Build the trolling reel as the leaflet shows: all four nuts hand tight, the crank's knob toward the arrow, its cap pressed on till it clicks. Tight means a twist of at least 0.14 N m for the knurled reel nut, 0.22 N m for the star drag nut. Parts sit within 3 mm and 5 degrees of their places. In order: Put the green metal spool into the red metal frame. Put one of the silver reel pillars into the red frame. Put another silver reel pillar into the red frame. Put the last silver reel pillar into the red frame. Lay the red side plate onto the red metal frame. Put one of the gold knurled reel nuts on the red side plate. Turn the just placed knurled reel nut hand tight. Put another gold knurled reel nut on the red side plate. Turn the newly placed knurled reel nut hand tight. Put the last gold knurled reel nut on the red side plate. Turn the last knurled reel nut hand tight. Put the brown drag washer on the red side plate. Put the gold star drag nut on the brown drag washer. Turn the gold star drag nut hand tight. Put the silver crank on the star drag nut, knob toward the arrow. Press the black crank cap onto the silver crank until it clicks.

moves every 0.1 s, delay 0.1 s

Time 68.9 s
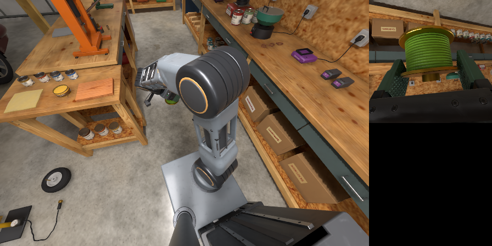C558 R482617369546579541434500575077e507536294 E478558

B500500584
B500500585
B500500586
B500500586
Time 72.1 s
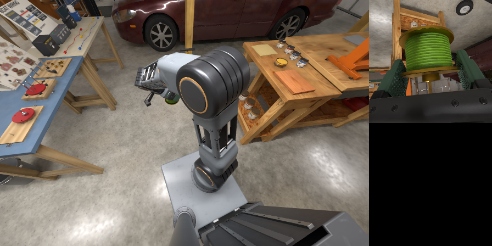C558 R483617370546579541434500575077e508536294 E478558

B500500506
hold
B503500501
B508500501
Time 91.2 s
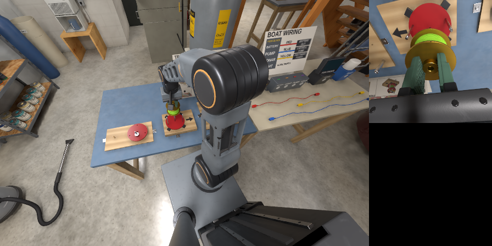C558 R481629360500600500402500480023e514536295 E478558

R501512500499500500500
R501509500
R501506500
R500505500
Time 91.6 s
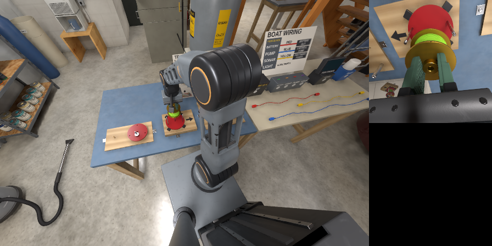C558 R482633360500600499402500480023e513536298 E478558

R500505500
R500507500
R500511500
R500515500
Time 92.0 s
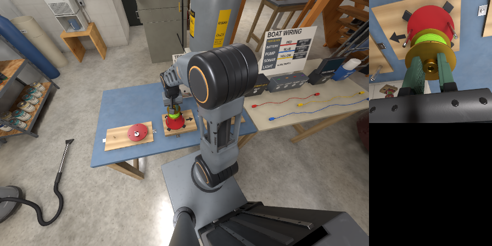C558 R482637360500600499402500480023e512537300 E478558

R500519500
R500520499
R500520499
R500520500
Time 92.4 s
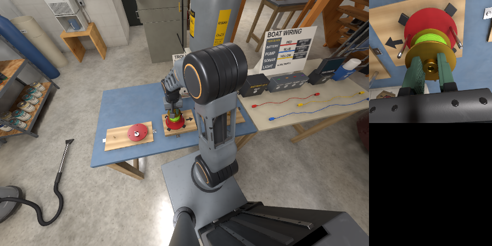C558 R482646360500600499402500480023e509539305 E478558

R500519500
R500514500
R500509500
R500504500
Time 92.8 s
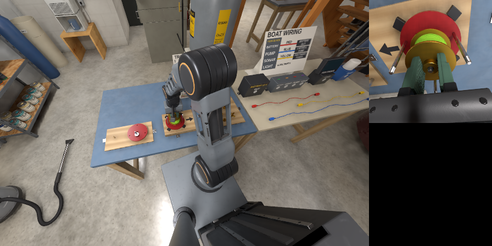C558 R482653360500600499402500480023e507541309 E478558

hold
hold
R501502500500500500523
hold
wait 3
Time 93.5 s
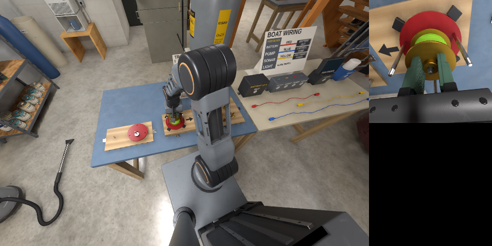C558 R482653360500600499402500480027e507541309 E478558

R500502499
hold
hold
R500498499
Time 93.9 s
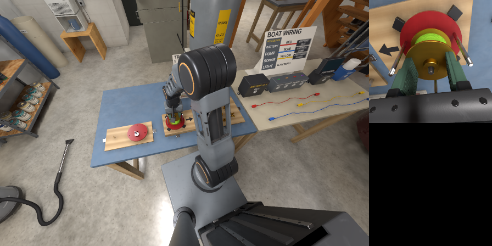C558 R482653360500600500402500480046e507541309 E478558

R500490500
R500480501
R500472501500501500500
R509472507500510500500
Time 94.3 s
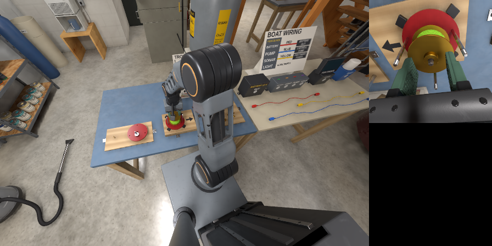C558 R482645360500600499402500480046e510539304 E478558

R524478519500527500500
R536488529500539500486
R542499534500543499500
R544507535500544499500
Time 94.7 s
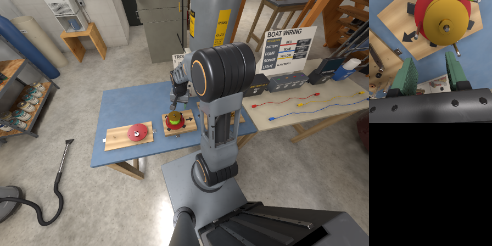C558 R496639371500600499405500531046e515539306 E478558

R545513535500544500500
R545516535500544500500
R544517535501544499500
R543517534501543499500
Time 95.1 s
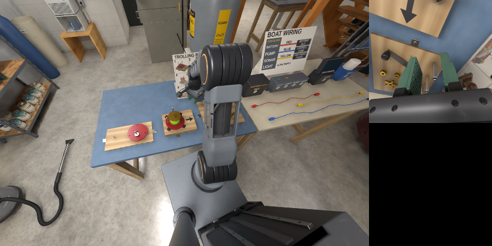C558 R515645386499600499445501584032e520545319 E478558

R541517532501541499500
R534515527500535499500
R523511519500524499500
R513506510501513499500
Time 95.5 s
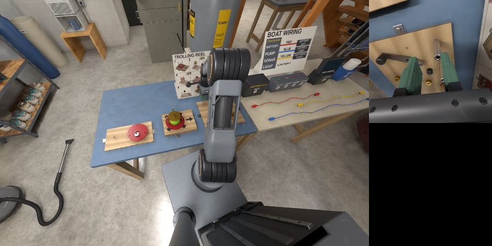C558 R530651397499600499493501600032e526553329 E478558

R505502504501505500500
hold
hold
R499504501
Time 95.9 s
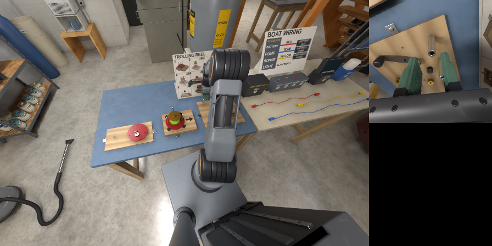C558 R531652398499600499498501600032e527553329 E478558

R499509501
R499515501
R499518501
R499515501
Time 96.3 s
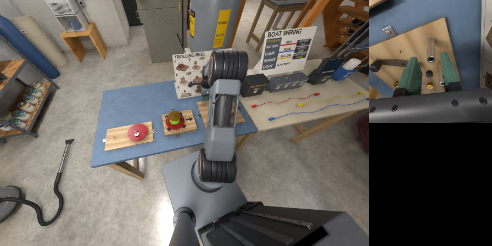C558 R531657399499600499497501600032e527556332 E478558

R500511500
hold
hold
R500500500
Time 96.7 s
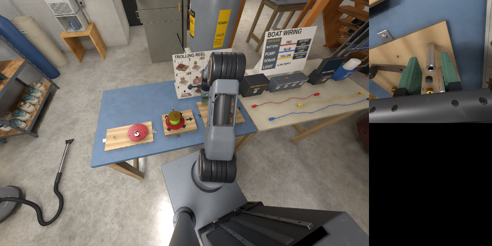C558 R531660399499600499497501600032e527557334 E478558

R500500500500500500468
hold
hold
hold
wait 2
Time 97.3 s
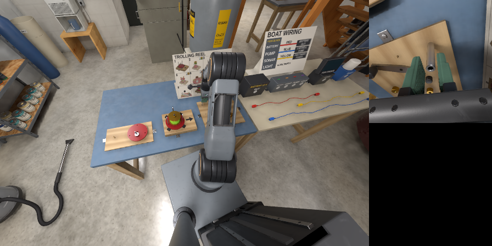C558 R531660399499600499497501600014e527557334 E478558

hold
hold
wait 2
R500491500
R499481500
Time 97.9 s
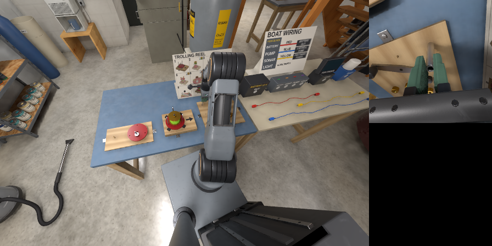C558 R531660398499600499497501600013e527557333 E478558

R498471499
R494467496
R476470488
R458476479
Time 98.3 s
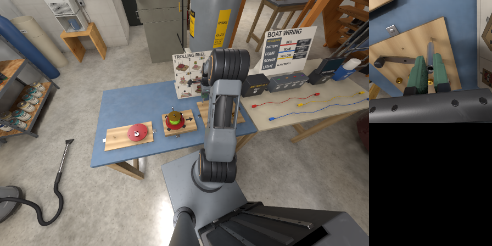C558 R528647397499600500497500600013e524550326 E478558

R448479473
R446480472
R446480472
R446481472
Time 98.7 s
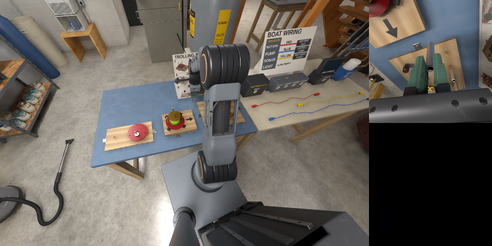C558 R506638386500600500497500600013e516543314 E478558

R447481472
R450483474
R461486480
R475491487
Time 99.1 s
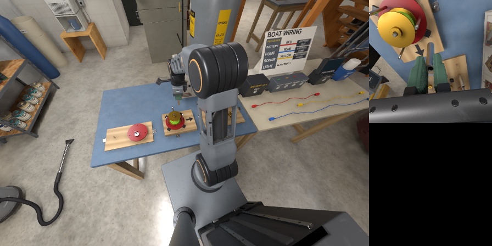C558 R484630375500600500497500600013e511539306 E478558

R488496494
R497499499500500500500
hold
hold
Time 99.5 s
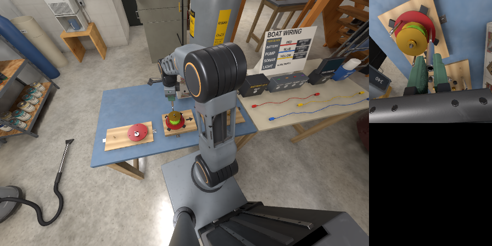C558 R479628372500600499497501600013e510539305 E478558

R499503500
R499505500
R500507499
R500508499
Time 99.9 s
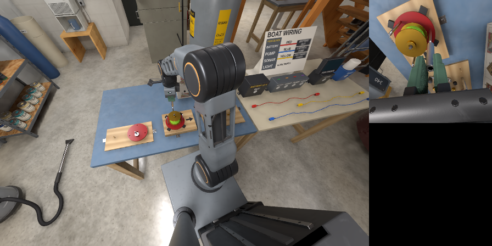C558 R479630372500600499497501600013e510540306 E478558

R500510500
R500513500
R500518500
R500522500
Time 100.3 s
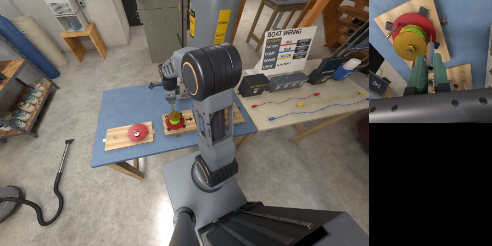C558 R479636372500600499497501600013e509541308 E478558

R500525500
R500525500
R500525500
R500524500
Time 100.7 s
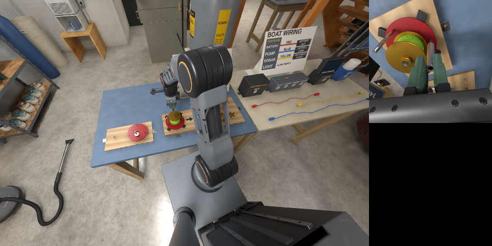C558 R479647372500600499497501600013e506544314 E478558

R500518500
R500511499
R500505499
R500503499499500500500
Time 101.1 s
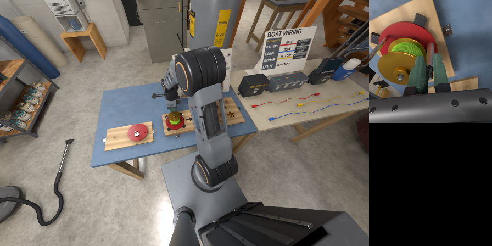C558 R479652372500600500497500600013e505546316 E478558

hold
hold
R500503499500500500519
hold
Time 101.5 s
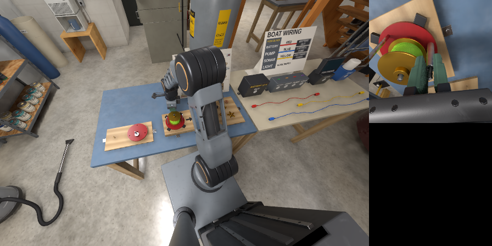C558 R479652372500600500497500600013e505546316 E478558

R500503500499500500500
R500502500
hold
hold
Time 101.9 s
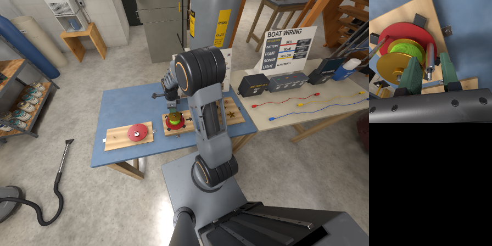C558 R479653372500600499497501600031e505546316 E478558

R500500499
R500492499
R501482500
R503472502
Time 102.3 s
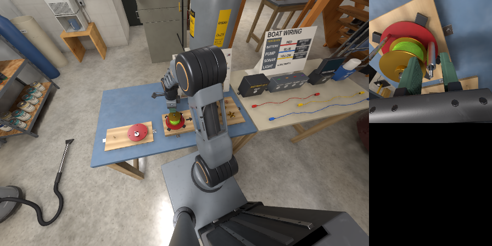C558 R479649372500600499497501600032e506545314 E478558

R508469504
R527479513
R547494522
R557505526
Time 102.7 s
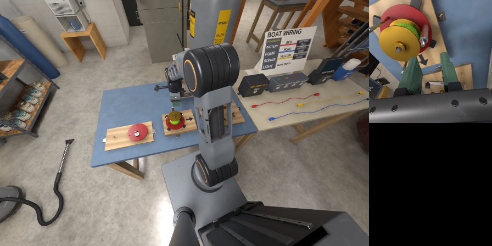C558 R490640377499600499497501600032e512542312 E478558

R559509526
R558511525
R558513526
R558513526
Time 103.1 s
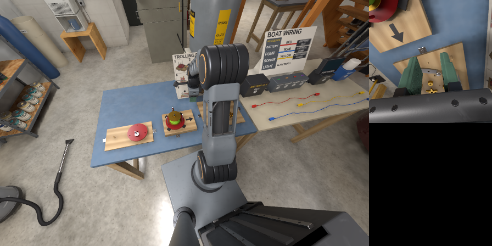C558 R516645388499600499497501600032e521546320 E478558

R559513526
R558513526
R553512524
R540509518
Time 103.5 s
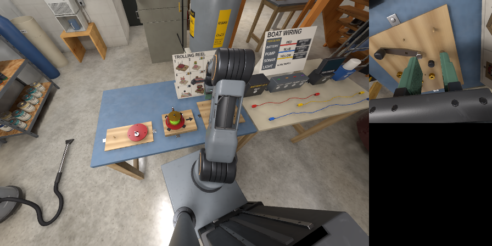C558 R541650399499600499497501600032e531554330 E478558

R527506512
R513503506
hold
hold
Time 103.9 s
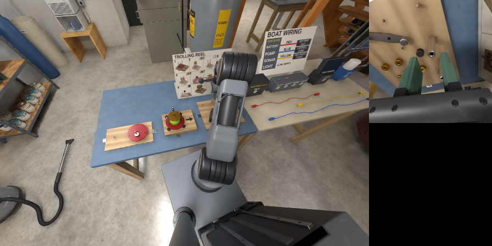C558 R548652402499600499497501600032e534557332 E478558

hold
hold
R500505500
R500509501
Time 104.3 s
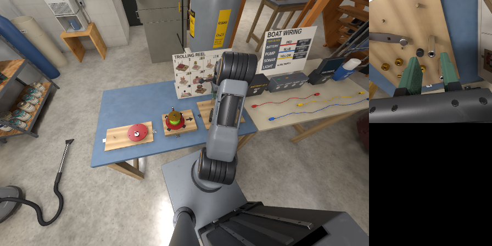C558 R548652402500600499497501600032e534557333 E478558

R500515501
R500518501501501500500
R500515500
R500510500
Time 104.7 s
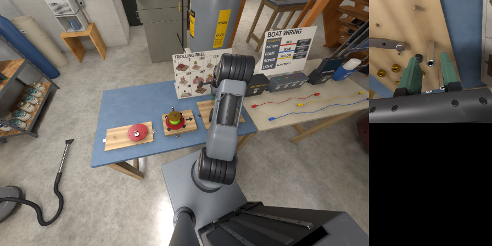C558 R548659402500600500498500600032e535560335 E478558

R500506500
hold
hold
R500499500500499500468
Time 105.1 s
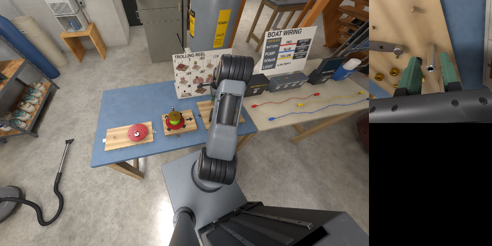C558 R548660402500600500498500600032e535561336 E478558

hold
R500500500500500500500
hold
hold
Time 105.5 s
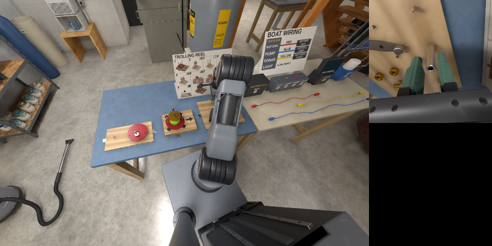C558 R548660402500600500498500600016e535561336 E478558

hold
hold
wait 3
R500492500
R500483500
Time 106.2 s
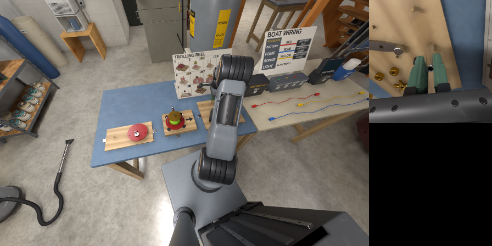C558 R548660402500600500498500600013e535560335 E478558

R499474499
R495471497
R480473487
R464479477
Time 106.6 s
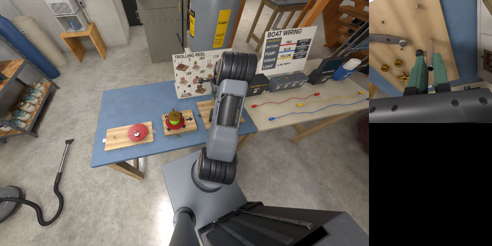C558 R546649401500600500498500600013e532554329 E478558

R455483471
R453485470
R452485469
R451485468
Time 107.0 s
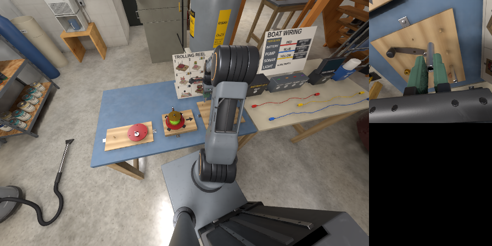C558 R526641389500600500498500600013e523544317 E478558

R451486468
R452486469
R452486469
R451486468
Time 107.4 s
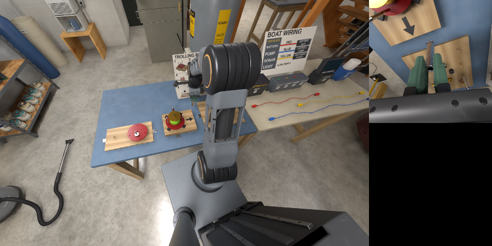C558 R505635375500600500498500600013e517538305 E478558

R451487468
R451489469
R452493470
R456495471
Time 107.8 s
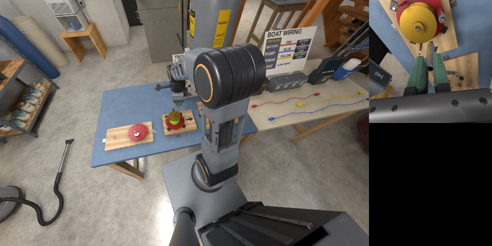C558 R484630362500600500498500600013e513536296 E478558

R467497478
R478498486
R489500494
hold
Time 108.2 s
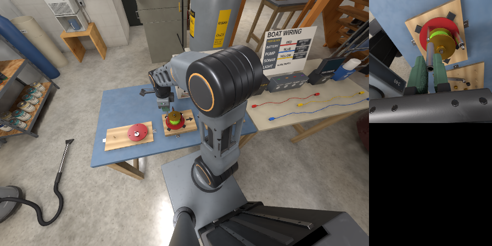C558 R471629353500600500498500600013e512536294 E478558

hold
hold
R501502500
R501504500
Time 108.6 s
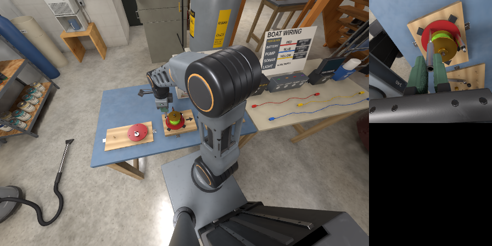C558 R471629353500600499498501600013e511536294 E478558

R501506500
R501507500
R501510500
R500513500
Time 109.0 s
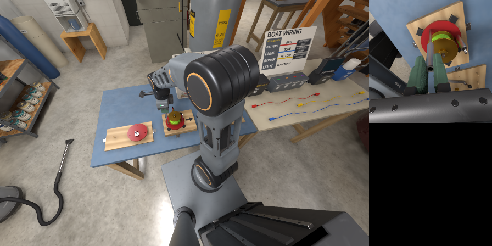C558 R471632353500600499498501600013e511536295 E478558

R500518500
R500522500
R500525500
R500525500
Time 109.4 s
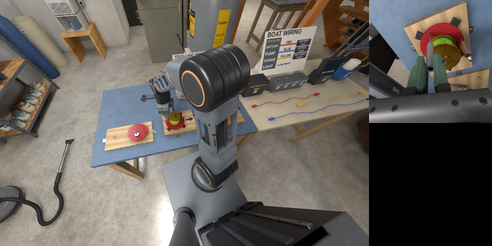C558 R471640353500600499498501600013e507538300 E478558

R500524500
R500523500
R500518500
R500511500
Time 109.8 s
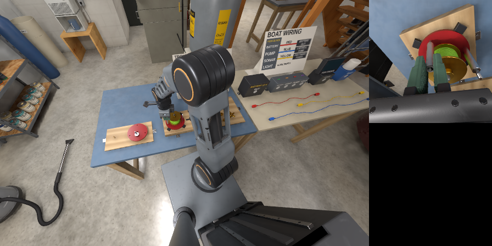C558 R471651353500600499498501600013e504541306 E478558

R500505499
hold
hold
R500501500
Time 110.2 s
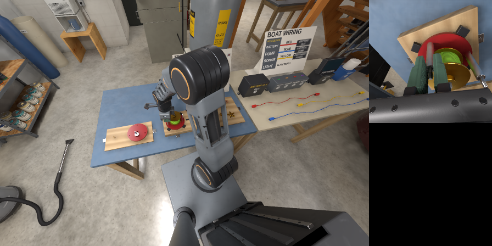C558 R471653353500600500498500600013e503541306 E478558

R500501500499500500519
hold
R500501500500500500500
hold
hold
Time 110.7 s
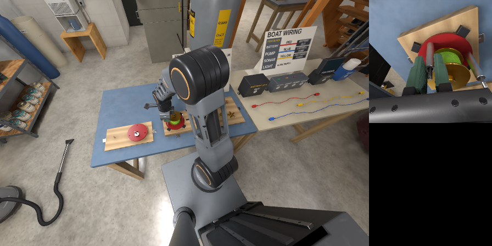C558 R471653353500600500498500600024e503541306 E478558

hold
R501499500
R501492500
R500484501
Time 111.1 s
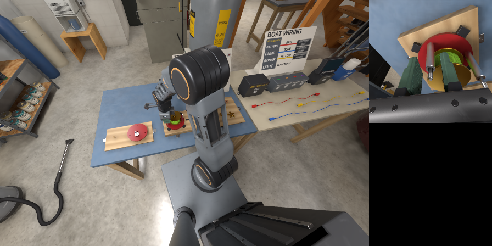C558 R471652353500600499498501600032e504541305 E478558

R501475501
R506471504
R523479513
R540491523
